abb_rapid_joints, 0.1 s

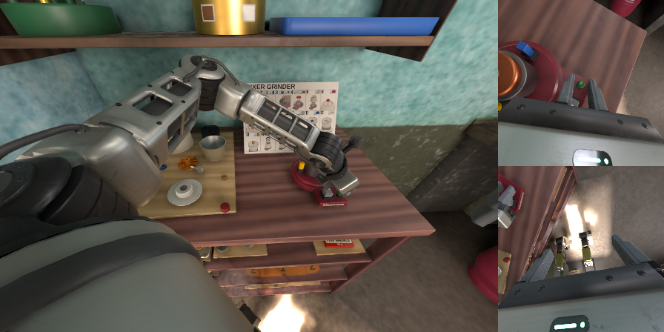R joints 119 41 -94 109 -64 97 -111, 377 -145 257, 0 0 -100, 0 -100 0, 110. L joints 98 33 -116 103 -121 42 58, 532 64 58, 51 -31 -80, -51 -86 0, 25. Torso joints 374. Head 42 42. Camera 103 56 435, 56 50 -66, 66 -75 0
T_ROB_R: MoveAbsJ [119.2,41.5,-94.1,109.5,-64.2,97.0,-111.1], vmax, fine, tool0;
T_ROB_R: g_MoveTo 110.0;
T_ROB_L: MoveAbsJ [98.1,32.6,-116.2,103.1,-121.4,41.8,57.6], vmax, fine, tool0;
T_ROB_L: g_MoveTo 24.9;
Set_torso [374.0];
Set_head [41.5,41.5];

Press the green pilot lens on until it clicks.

T_ROB_R: MoveAbsJ [119.1,41.5,-94.2,109.4,-64.3,96.9,-111.1], vmax, fine, tool0;
T_ROB_L: MoveAbsJ [99.5,32.4,-116.6,103.2,-119.9,41.7,57.3], vmax, fine, tool0;
Set_head [41.4,41.6];
